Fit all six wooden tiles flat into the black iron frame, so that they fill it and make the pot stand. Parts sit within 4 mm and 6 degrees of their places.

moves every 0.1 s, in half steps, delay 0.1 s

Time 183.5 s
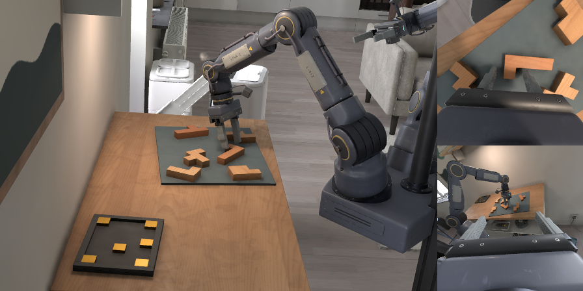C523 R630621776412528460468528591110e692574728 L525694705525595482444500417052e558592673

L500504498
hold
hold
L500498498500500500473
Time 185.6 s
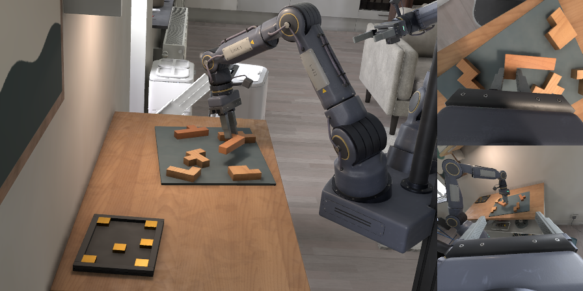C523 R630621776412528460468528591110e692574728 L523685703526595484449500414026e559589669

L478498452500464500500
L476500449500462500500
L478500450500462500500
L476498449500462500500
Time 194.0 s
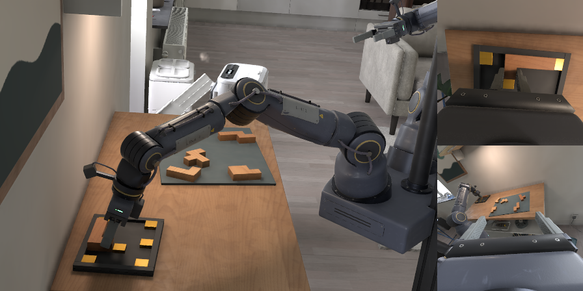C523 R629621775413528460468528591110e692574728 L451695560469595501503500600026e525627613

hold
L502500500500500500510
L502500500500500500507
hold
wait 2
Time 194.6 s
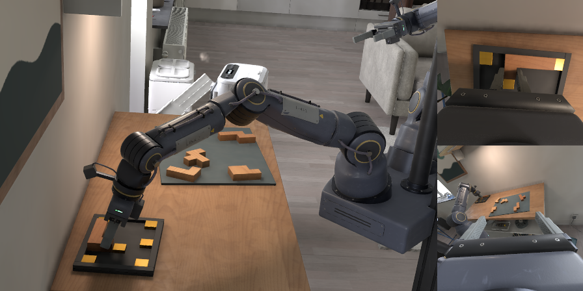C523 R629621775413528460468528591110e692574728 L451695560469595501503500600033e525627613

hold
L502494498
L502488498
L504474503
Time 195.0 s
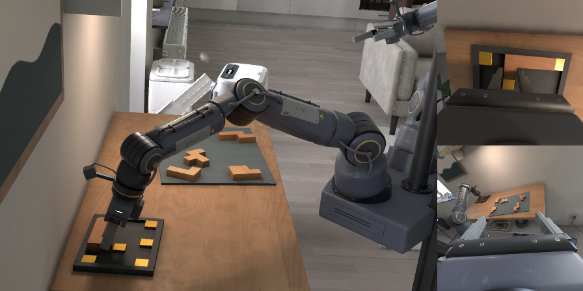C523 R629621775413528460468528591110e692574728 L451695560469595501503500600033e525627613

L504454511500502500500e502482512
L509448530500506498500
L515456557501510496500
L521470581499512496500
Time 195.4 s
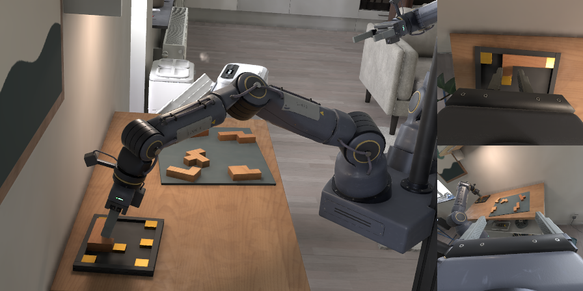C523 R629621775413528460468527591110e692574728 L452688563469595502505500600033e525623616

L524484597499516496500
L527494606499518494508
L529498608499518494500
L528498610499518494500
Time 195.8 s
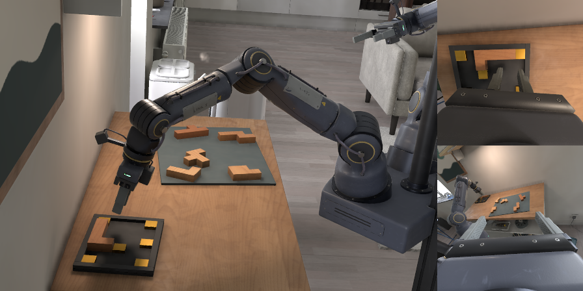C523 R629621775412528460468528591110e692574728 L456684583473596504516500599033e529611631

L527498606499518494500e528466565
L527498608499518494500e528472565
L527498606499518494500
L526498610499518496500
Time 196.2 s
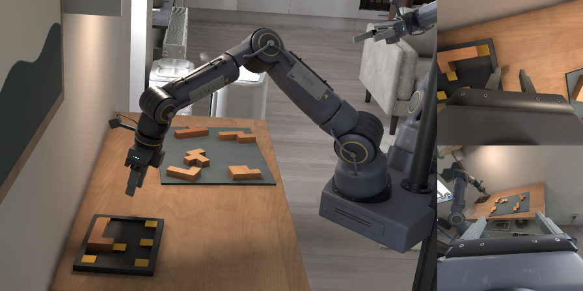C523 R629621775412528460468528591110e692574728 L462684606478597507529500596041e535602646

L527500606499518496500
L527500608499518494500
L526498610499520494500
L526498610499520496500
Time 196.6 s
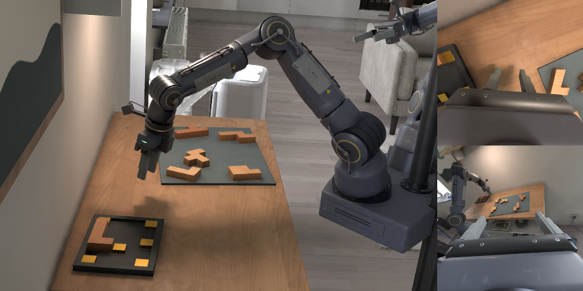C523 R630621775412528460468528591110e692574728 L467684629482598508542500591041e543597657

L527500606497518495500e530496554
L527500606497518495500e529502556
L525498604497518495500
L527498606499518496500
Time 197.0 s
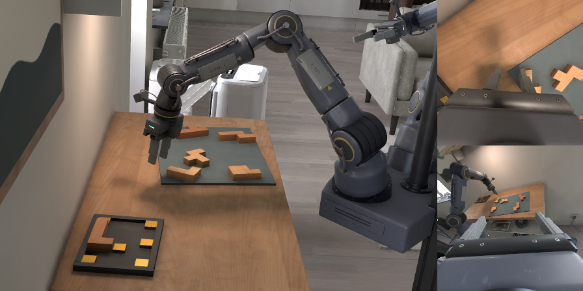C523 R630621776412528460468528591110e692574728 L473684653487599508554501584041e550595668

L526498610499518496500
L525498604497518495500
L527500608497518495500
L527500608497518495500
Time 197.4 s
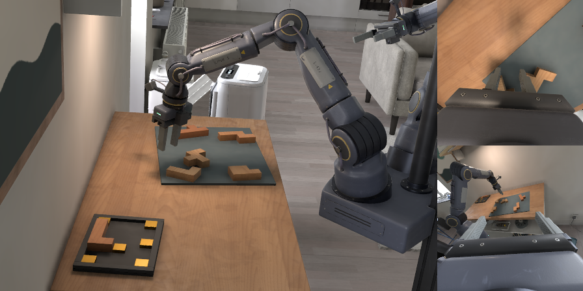C523 R630621776412528460468528591110e692574728 L478684676491599507565500576041e556596677

L525498606497518495500
L525498606497518495500
L525498606497518495500
L525498604496518497500
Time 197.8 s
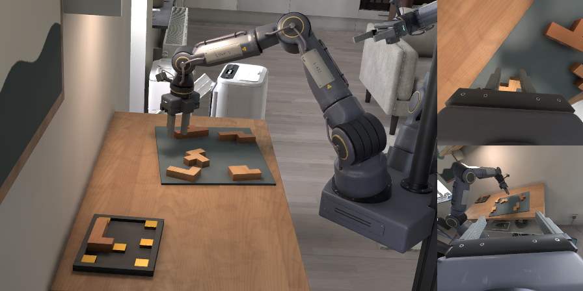C523 R630621776412528460468528591110e692574727 L484684699495600505575500566041e560600686

L527500606496520497500
L525500604496518497500e504542539
L523498603496518497500e498550538
L522500599498516498500
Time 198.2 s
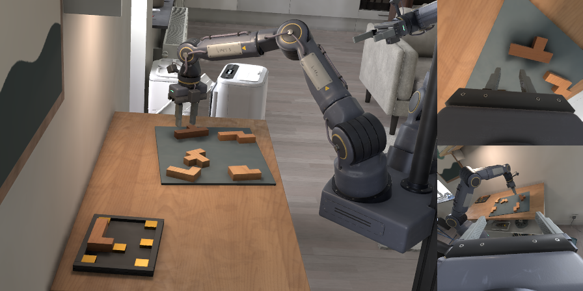C523 R630621776412528460468528591110e692574727 L489684722498600502583500556041e562608694

L519504580498514498500
L513510555498510498500
L507516530500506500500
L502516511
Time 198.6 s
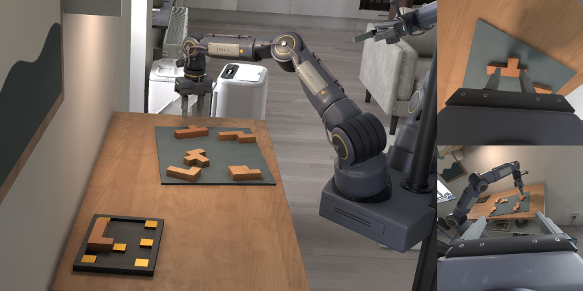C523 R630621776412528460468528591110e692574727 L493685740500600500589500546041e560618700

L502510502
L500506498
L500502498
hold
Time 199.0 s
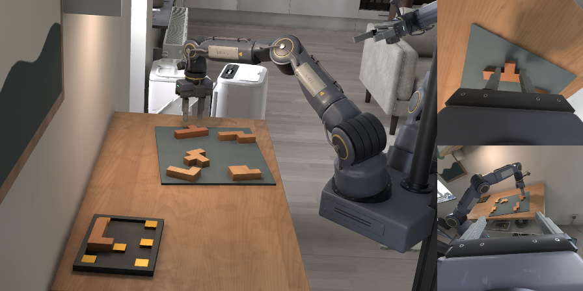C523 R630621776412528460468528591110e692574727 L493688742499600500589500546041e560619700

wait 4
L501498496
L499498494
hold
hold
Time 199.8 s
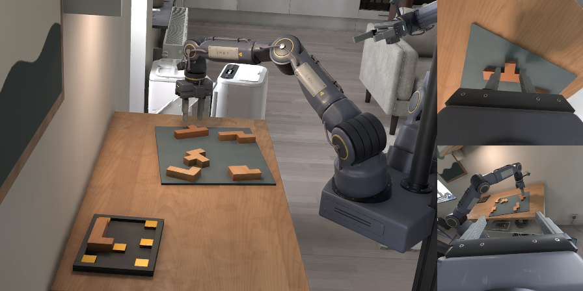C523 R630621776412528460468528591110e692574727 L493688741499600500589500546041e560619700

hold
L502506498
L503512496500502498500
L501520496
L499524496
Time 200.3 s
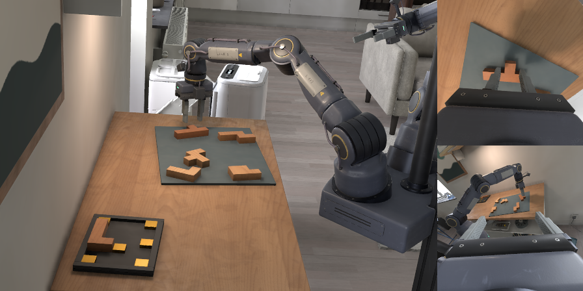C523 R630621776412528460468528591110e692574727 L493689741500600500589500545041e560619700

L501524496
L500520498
L500514498
L500508498498500500500
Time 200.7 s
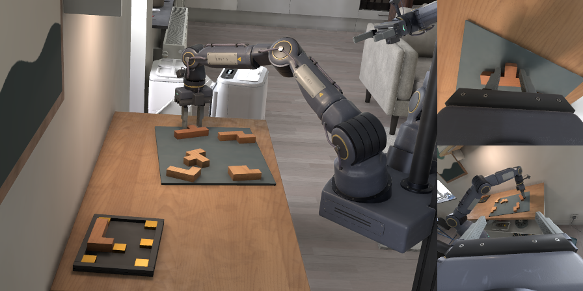C523 R630621776412528460468528591110e692574727 L493694741500600500589500545041e559621701

hold
L500500498500500500500
hold
L500498498500500500473
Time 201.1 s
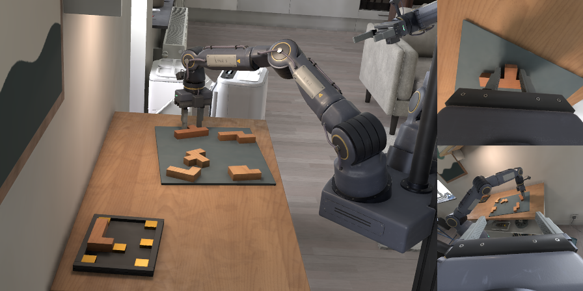C523 R630621776412528460468528591110e692574727 L493696741501600499589500545041e559622701

hold
hold
hold
hold
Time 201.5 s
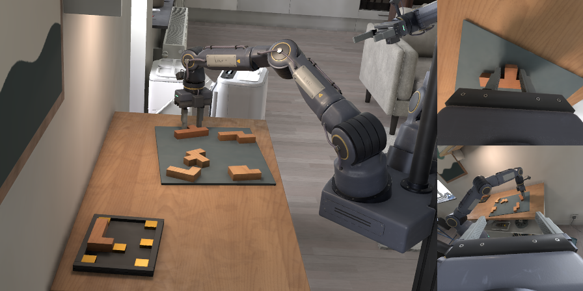C523 R630621776412528460468528591110e692574727 L493696741501600499589500545041e559622701

hold
hold
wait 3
L502492498
L500482498
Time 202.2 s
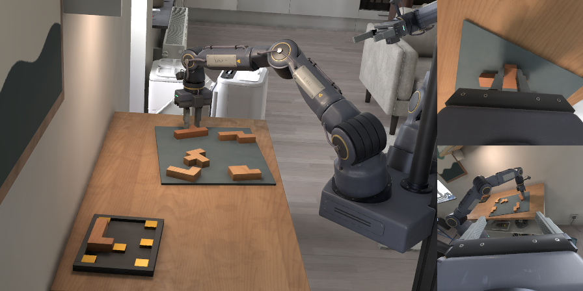C523 R630621776412528460468528591110e692574727 L493696741501600499589500545025e559622701

L501464496
L500450490502502500500
L497452471500510500500
L490468448500518500500
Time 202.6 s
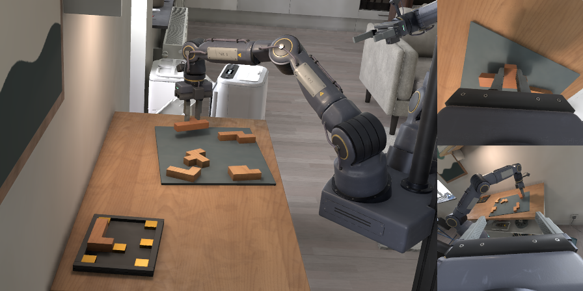C523 R630621776412528460468528590110e692574727 L493688740500600500590500543025e559619700

L484482422500526500500
L481492406500532500500e502458474
L481498395500536500500
L479500393500538500500
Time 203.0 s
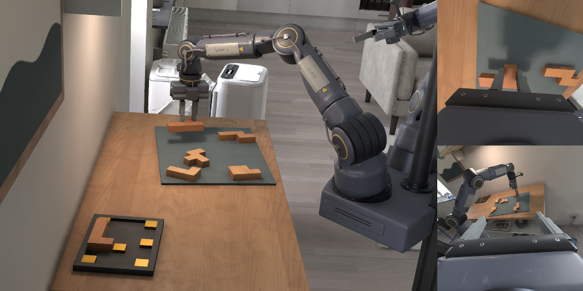C523 R630621776412528460468528590110e692574728 L489685723500600500597500524025e560610695

L480500391500538500500
L479498393500538500500
L478498389498538500500
L479498393498538500500
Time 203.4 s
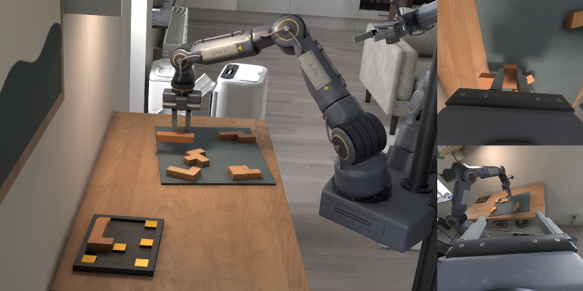C523 R630621776412528460468528590110e692574728 L485685700500600500600500496025e557601685

L479500393500538500500
L480498391500538500500
L480498391500538500500
L479498393500538500500
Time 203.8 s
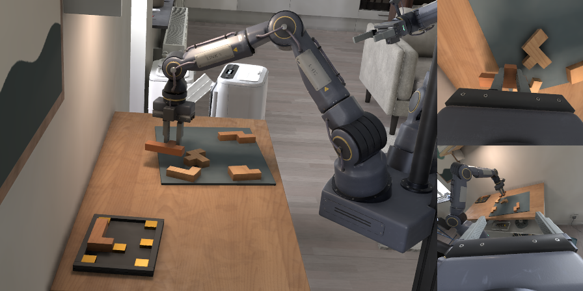C523 R630621776412528460468528590110e692574728 L480685677500600500595500468025e552596673

L481500393500538500500e478494450
L480498391500538502500e478498450
L479498393500536502500
L479498393500538500500
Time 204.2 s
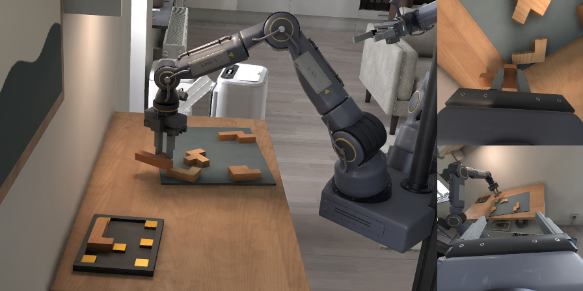C523 R630621776412528460468528591110e692574728 L476685654500600500582500443025e547594661

L480498391500538500500
L479498393500538500500
L479498393500538500500
L480498391500540502500
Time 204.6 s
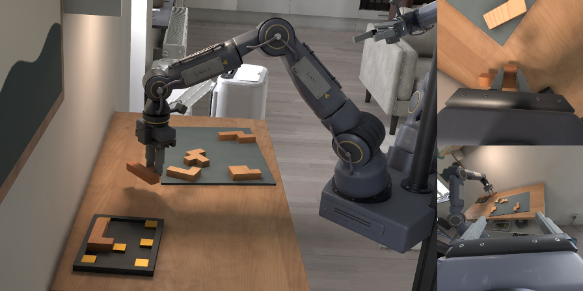C523 R630621776412528460468528591110e692574728 L471685631500600500563500422025e542596649

L481498393500538502500
L481498393500538500500
L479500393500538500500
L479500393500538502500
